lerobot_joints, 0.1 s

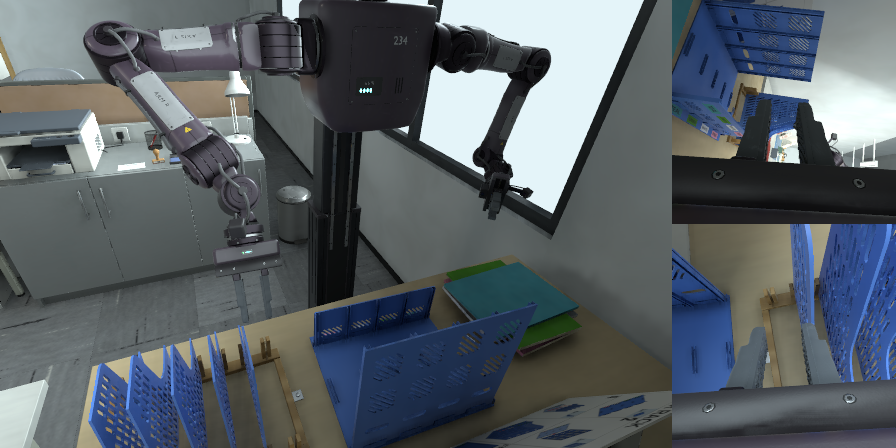R joints 98 96 -134 124 -19 -31 -79, 431 -374 270, 60 -3 -80, -11 -99 -4, 28. L joints -10 85 -80 101 64 41 -29, 280 310 267, 69 -71 -14, 10 -10 99, 20. Torso joints 932. Base. Camera 879 -430 728, -78 34 -53, 38 92 4
{"right_j1.pos": 97.7, "right_j2.pos": 96.3, "right_j3.pos": -134.0, "right_j4.pos": 123.8, "right_j5.pos": -19.4, "right_j6.pos": -31.0, "right_j7.pos": -78.6, "right_grip.pos": 26, "left_j1.pos": -9.8, "left_j2.pos": 85.5, "left_j3.pos": -80.1, "left_j4.pos": 101.2, "left_j5.pos": 64.1, "left_j6.pos": 40.5, "left_j7.pos": -29.0, "left_grip.pos": 19, "t1.pos": 931.9, "forward.pos": 0.0, "left.pos": 0.0, "turn_left.pos": 0.0}

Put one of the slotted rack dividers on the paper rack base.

{"right_j1.pos": 91.7, "right_j2.pos": 99.4, "right_j3.pos": -127.3, "right_j4.pos": 121.2, "right_j5.pos": -16.8, "right_j6.pos": -24.6, "right_j7.pos": -88.3, "right_grip.pos": 26, "left_j1.pos": -9.6, "left_j2.pos": 85.4, "left_j3.pos": -80.0, "left_j4.pos": 101.2, "left_j5.pos": 63.9, "left_j6.pos": 40.4, "left_j7.pos": -28.9, "left_grip.pos": 19, "t1.pos": 931.9, "forward.pos": -0.1, "left.pos": -0.1, "turn_left.pos": 0.0}
